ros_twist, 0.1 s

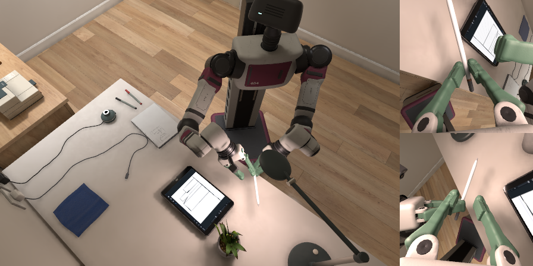R 530 -164 179, 40 54 -74, 1 -81 -58, 30. L 508 -119 129, 27 -62 -73, 0 -76 65, 7. Camera 861 -353 1062, -50 4 -86, 10 100 -1

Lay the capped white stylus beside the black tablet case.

right_twist: {linear: {x: 0.067, y: 0.026, z: -0.085}, angular: {x: 0.16, y: 0.13, z: -0.10}}
right_gripper: {position: 0.030}
left_twist: {linear: {x: 0.000, y: 0.000, z: 0.000}, angular: {x: 0.00, y: 0.00, z: 0.00}}
left_gripper: {position: 0.000}
